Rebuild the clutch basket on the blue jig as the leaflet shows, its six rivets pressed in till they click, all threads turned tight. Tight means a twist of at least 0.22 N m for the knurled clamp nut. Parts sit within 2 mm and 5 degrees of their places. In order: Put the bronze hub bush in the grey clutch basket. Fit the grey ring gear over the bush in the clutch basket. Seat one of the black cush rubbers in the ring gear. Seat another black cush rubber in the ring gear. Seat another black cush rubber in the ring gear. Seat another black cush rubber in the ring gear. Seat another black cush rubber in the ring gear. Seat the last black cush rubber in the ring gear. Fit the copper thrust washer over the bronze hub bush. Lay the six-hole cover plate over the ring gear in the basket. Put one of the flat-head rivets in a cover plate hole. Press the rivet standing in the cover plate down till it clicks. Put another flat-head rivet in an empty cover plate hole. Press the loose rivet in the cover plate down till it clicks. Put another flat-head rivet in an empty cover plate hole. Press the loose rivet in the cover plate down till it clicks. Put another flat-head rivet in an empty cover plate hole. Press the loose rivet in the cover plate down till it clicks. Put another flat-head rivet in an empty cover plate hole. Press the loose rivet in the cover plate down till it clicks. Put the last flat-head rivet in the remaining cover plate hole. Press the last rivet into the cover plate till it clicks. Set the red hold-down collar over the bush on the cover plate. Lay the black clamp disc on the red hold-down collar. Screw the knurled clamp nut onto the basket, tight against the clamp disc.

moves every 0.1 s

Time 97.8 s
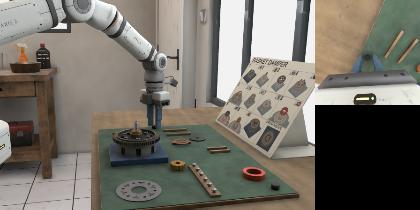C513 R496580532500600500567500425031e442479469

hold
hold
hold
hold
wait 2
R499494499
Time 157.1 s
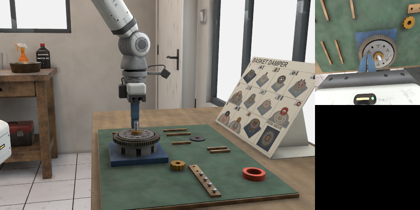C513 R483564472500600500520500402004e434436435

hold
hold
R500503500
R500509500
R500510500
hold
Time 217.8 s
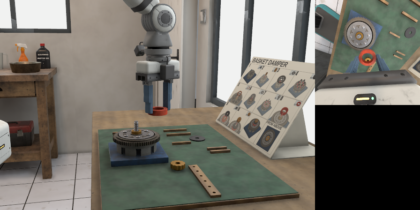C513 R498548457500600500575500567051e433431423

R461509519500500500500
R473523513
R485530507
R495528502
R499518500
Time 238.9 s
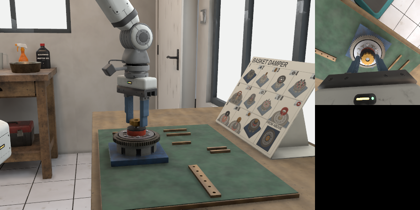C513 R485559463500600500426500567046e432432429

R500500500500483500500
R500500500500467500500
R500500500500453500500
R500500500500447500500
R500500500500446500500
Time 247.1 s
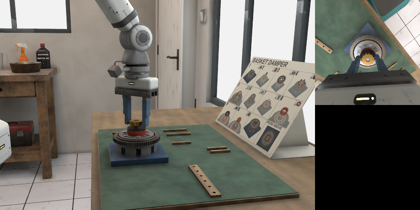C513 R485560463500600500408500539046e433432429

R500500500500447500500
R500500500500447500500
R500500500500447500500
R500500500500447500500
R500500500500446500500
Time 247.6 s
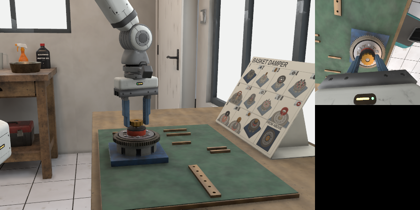C513 R485560463500600500416500446046e433433429

R500500500500446500500
R500499500500447501500
R500499500500447501500
R500500500500446500500
R499500500500446500500
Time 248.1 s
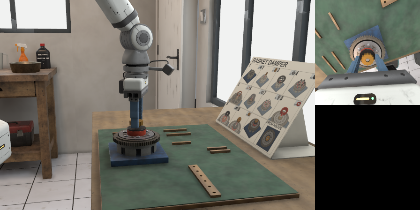C513 R485560463500600500499500400046e433433429

R499500500500447500500
R500500500500447500500
R500500500500447500500
R500499500500446500500
R500499500500446500500
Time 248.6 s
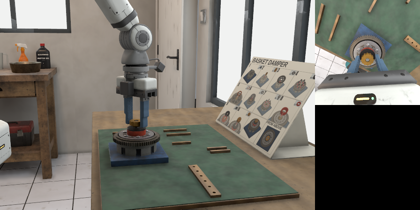C513 R485560463500600500576500435046e432433429

R500500500500447500500
R500500500500447501500
R500500500500446501500
R500500500500446500500
R500500499500447500500
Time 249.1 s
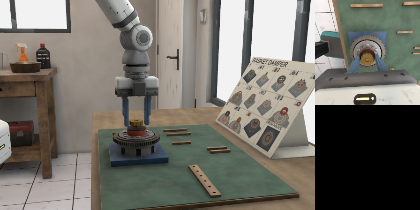C513 R485560463500600500593500537046e433433429

R500499500500447500500
R500500500501447500500
R500500500501446500500
R500500500500458500500
R500499500500479500500
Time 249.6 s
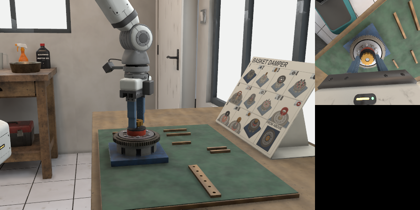C513 R485560463500600500527500596046e433433429

hold
hold
R500500500500500500460
R500500500500500500460
R500500500500500500460
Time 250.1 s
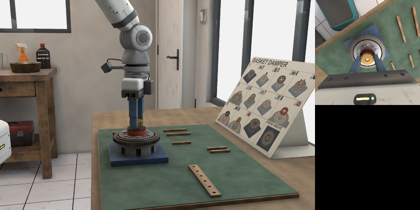C513 R485560463500600500522500598036e433433429

R500500500500501500463
hold
hold
R500500500500512500500
R500500500500533500500
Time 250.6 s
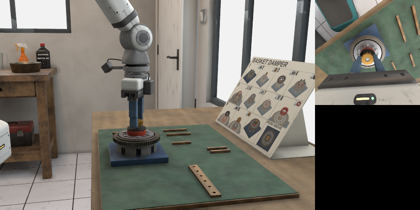C513 R485560463500600500529500596036e433433429

R500500500500549500500
R500500500500554500500
R500500500500555500500
R500500501499555500500
R500500501499555500500
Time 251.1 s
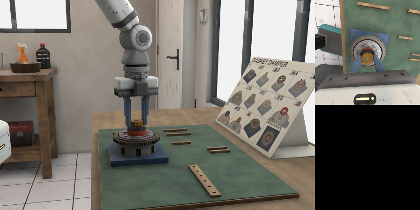C513 R485560463500600500595500532036e433433429

R500500501500555500500
R500500501500555500500
R501500501500555500500
R501499501500555500500
R501499501500555500500
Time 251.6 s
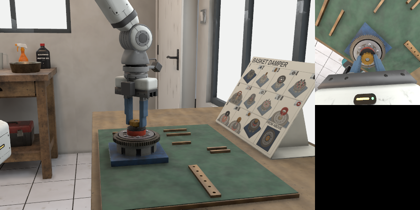C513 R485560463500600500578500437036e433433429

R501499501500555500500
R501499500499555500500
R501499500499555500500
R501499500500555500500
R501499500499555499500
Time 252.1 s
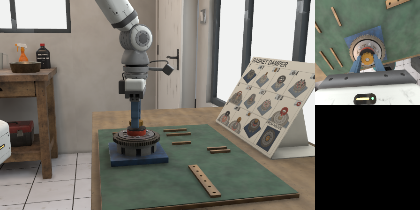C513 R485560463499600500499500400036e433433429

R501499500499555499500
R501499500499555500500
R501499500500555500500
R501499500499555500500
R501499499499555500500
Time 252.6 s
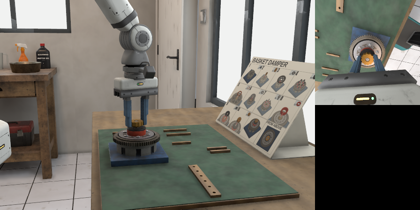C513 R485560463500600500410500456036e433433429

R501499499500555500500
R501499499500555500500
R501499499499555500500
R500499499499555500500
R500499499499543500500
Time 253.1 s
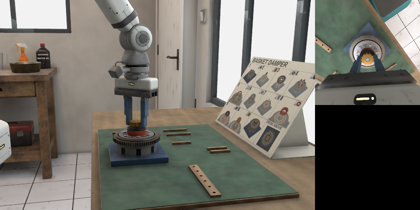C513 R485560463500600500415500553036e433433429

R500499499500522500500
hold
hold
R500499500500500500510
hold
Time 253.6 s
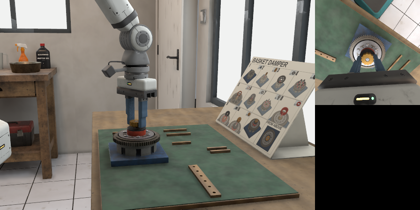C513 R485560463500600500427500569036e433433429

hold
hold
R500499499500498500500
R500500499500492500500
R500501500500483500500
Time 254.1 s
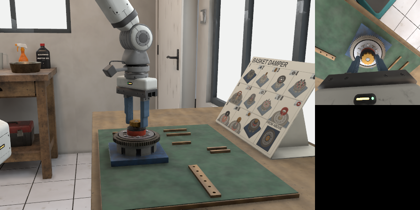C513 R485560463500600500422500562046e433432429

R499501500500468500500
R500501500500454500500
R500500500500448500500
R500500500500447500500
R500499500500447500500
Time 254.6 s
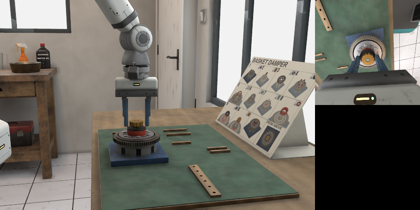C513 R485560463500600500402500482046e433433429

R499499500500446500500
R500500500500446500500
R500500500500447500500
R500500500500447501500
R500500500500446501500
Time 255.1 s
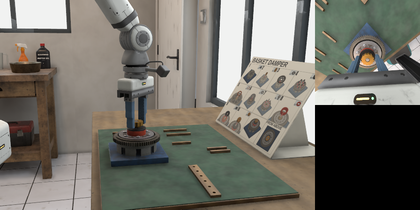C513 R485560463500600500460500408046e433433429

R500500500500446500500
R500500500500447500500
R499499500500447500500
R500500500500447500500
R500500500500446500500
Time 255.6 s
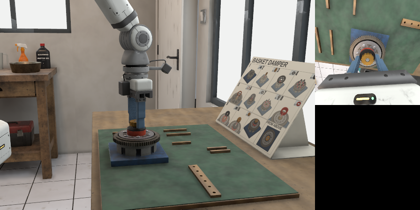C513 R485560463500600500554500416046e433433429

R500500500500446501500
R500499500500447501500
R500500500500447500500
R500500500501446500500
R500500500501446500500
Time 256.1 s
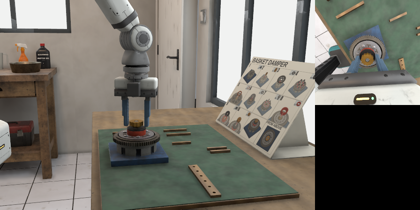C513 R485560463500600500600500498046e433433429

R500499499500447500500
R500499499500447500500
R499500500500447500500
R500500500500446500500
R500500500500446500500
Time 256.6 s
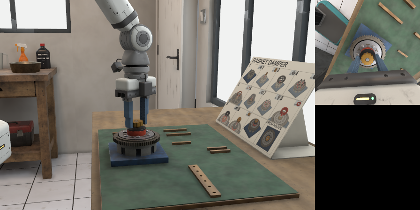C513 R485560463500600500565500576046e433433429

R500500500500450500500
R500500500500469500500
R500500500500488500500
hold
R500500500500500500460
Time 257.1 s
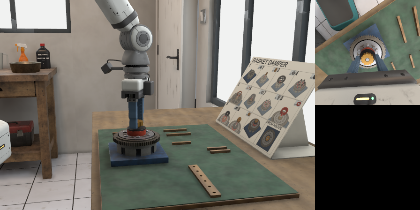C513 R485560463500600500522500598046e433433429

R500500500500501500460
R500499500500501500460
R500499500501500500464
R500499500500503500500
R500499500500522500500
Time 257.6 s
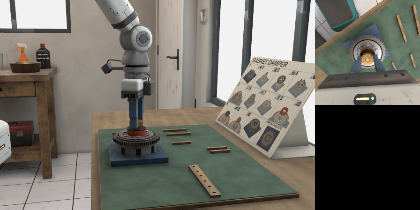C513 R485560463500600500527500596036e433433429

R500499500500543500500
R500499500500553500500
R500499500500555499500
R500499501500555500500
R500499501500555500500
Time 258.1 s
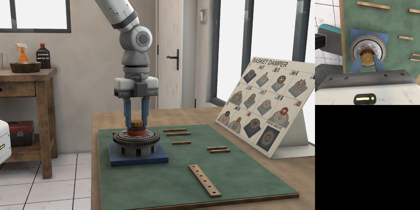C513 R485561463500600500595500532036e433433429

R500499501500555500500
R500499501500555500500
R501499501500555500500
R501499501499555500500
R501499501499555500500
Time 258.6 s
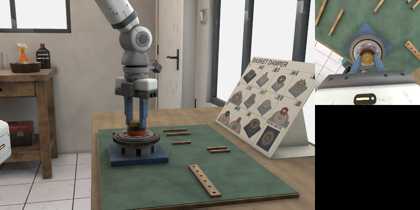C513 R485561463499600500578500437036e433433429

R501499501500555500500
R501499501500555499500
R501499501500555499500
R501499500500555499500
R501499500499555499500
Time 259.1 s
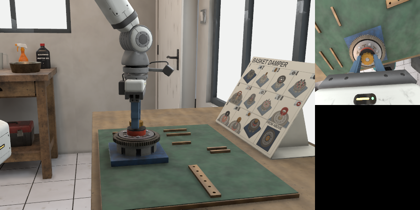C513 R485561463499600501489500401036e433433429

R501499500499555499500
R501498500499555499500
R501498500499555500500
R501498500499555500500
R501498499499555500500
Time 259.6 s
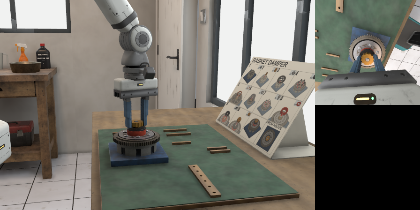C513 R485561463500600500410500457036e433433429

R501498499499555500500
R501498499500555500500
R501498499500555500500
R500498499499555500500
R500498499499552500500
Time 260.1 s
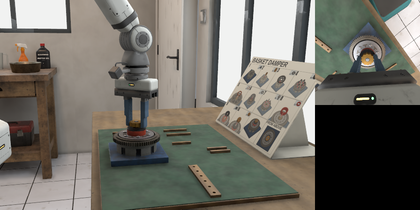C513 R485561463500600500415500552036e433433429

R500498499500533500500
R500498499500513500500
hold
hold
R500498499500499500510
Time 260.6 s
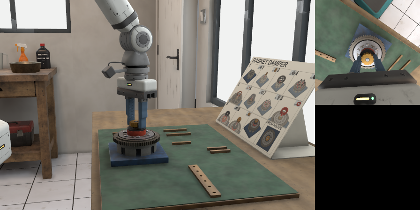C513 R485561463500600500427500569036e433433429

hold
hold
hold
R500500501500498500500
R500501500500492500500
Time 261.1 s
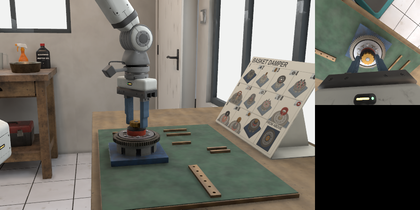C513 R485560463500600500426500568046e433433429

R499501500500483500500
R499501500500468500500
R500500500500454500500
R500500500500448500500
R500500500500447500500
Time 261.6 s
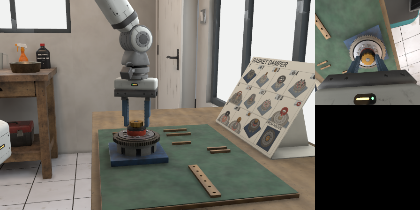C513 R485561463500600500400500501046e433433429

R500500500500447500500
R500499500500446500500
R500499500500446500500
R500500500500447501500
R500500500500447501500
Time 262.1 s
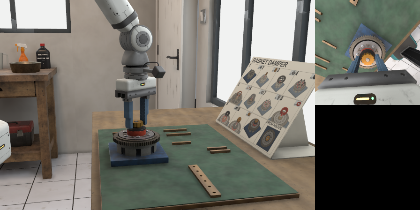C513 R485561463500600500443500418046e433433429

R500500500500446500500
R500499500501446500500
R499500500500447500500
R500500499500447500500
R500500500500446500500
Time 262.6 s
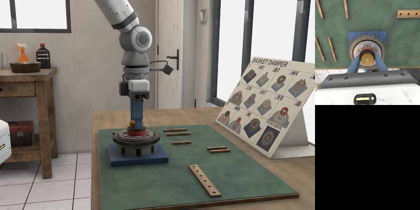C513 R485561463500600500537500407046e433433429

R500499500500447500500
R500500500500447500500
R500500500500446500500
R500500500500446500500
R500499500500447500500
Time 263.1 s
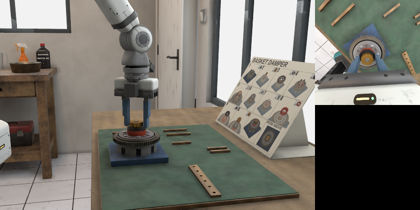C513 R485561463500600500598500479046e433433429

R500500500500447500500
R500500500500447500500
R500500500500446500500
R499499500500446500500
R499499500500447500500
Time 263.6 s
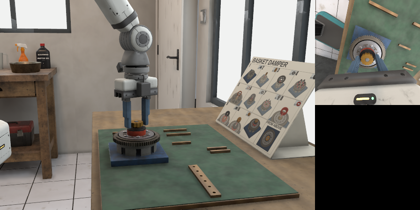C513 R485561463500600500572500569046e433433429

R500500500500447500500
R500500500500450500500
R500500499500468500500
R500500499500488500500
R500500500
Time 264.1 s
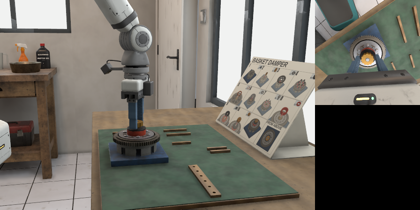C513 R485561463500600500522500597046e433433429

R500500500500500500460
R500500500500500500460
R500499500500500500460
R500500500500501500464
R500500500500504500500
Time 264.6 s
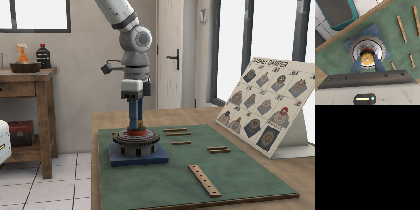C513 R485561463500600500523500597036e433433429

R500500500500523500500
R500499500500544500500
R500499500500555500500
R500499500500557500500
R500499500500557500500
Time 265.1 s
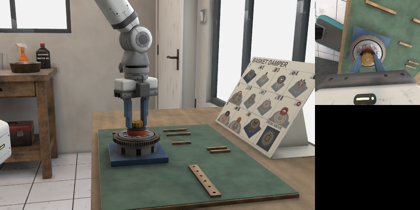C513 R485561463500600500588500548036e433433429

R500499500500557500500
R500499501500557500500
R500499501499557500500
R501499501499556500500
R501499501500556500500
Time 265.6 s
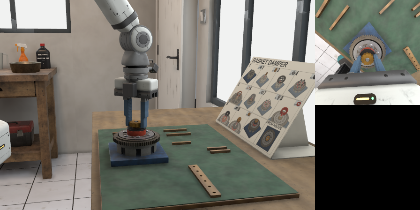C513 R485561463500600500591500458036e433433430

R501499501500557499500
R501499500500557499500
R501499500500557499500
R501499500500557499500
R501499500500557499500
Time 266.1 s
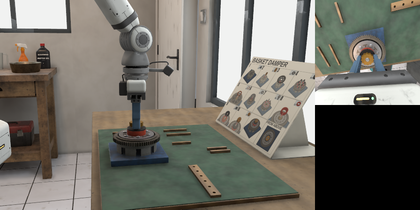C513 R485561463500600500499500400036e433433429

R501499500499557499500
R501499500499557500500
R501499500499557500500
R501499500499557500500
R501499500499557500500
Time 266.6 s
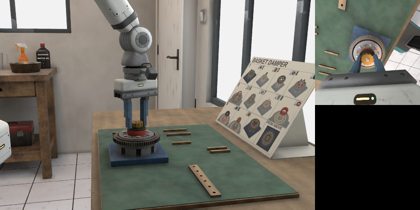C513 R485561463500600501413500451036e433433429

R501498500499557500500
R501498500499553500500
R501498499499533500500
R500498500500513500500
hold
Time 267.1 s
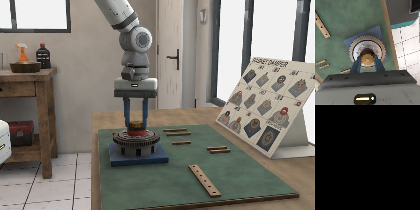C513 R485561463500600500400500508036e433433429

hold
R501498500500501500519
hold
hold
hold
R499500500500501500500
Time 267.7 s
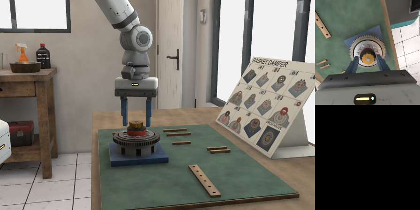C513 R485560463500600500400500509055e433433429

hold
R499499500
R500494499
R500486499500500500540
R500473500500500500540
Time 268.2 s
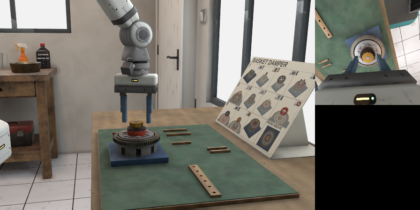C513 R485558463500600500400500509055e432432428

R499462500500500500540
R499457500500500500540
R500458500500500500536
R500468500
R500480500
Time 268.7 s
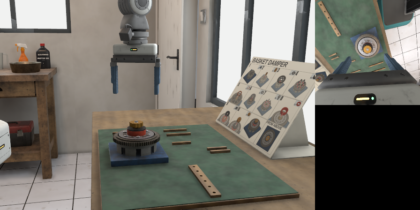C513 R485538463500600500400500509100e422424422

R500490500
hold
R500500500
hold
hold
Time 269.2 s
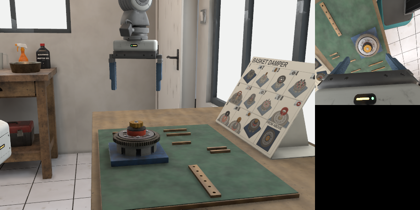C513 R485536463500600500400500509109e421424421

hold
hold
hold
hold
hold
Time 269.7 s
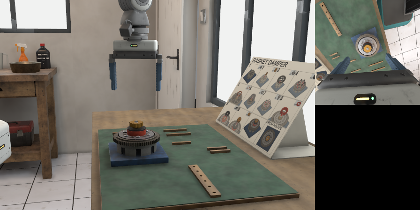C513 R485536463500600500400500509109e421424421

done
